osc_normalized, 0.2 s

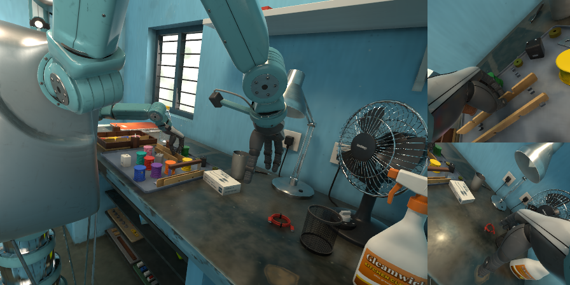R 302 -500 206, 0 0 -100, 100 0 0, 96, tips 15 -12 123, 21 106 124, 4 106 125. L 587 54 35, 0 0 -100, -100 9 0, 6, tips 16 -39 123, 21 -59 124, 4 -60 124. Base. Camera -135 -672 376, 79 56 -25, 60 -79 13

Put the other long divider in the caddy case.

[0.000, 0.000, 0.000, 0.000, 0.000, 0.000, -1.00, 0.000, 0.000, 0.000, 0.000, 0.000, 0.000, 0.000, 0.000, 0.000, 0.000, 0.000, 0.000, 0.000, 0.000, 0.000, 1.00, 0.003, -0.016, -0.007, 0.000, 0.019, -0.002, 0.001, 0.016, -0.005, 0.000, 0.000, 0.000]
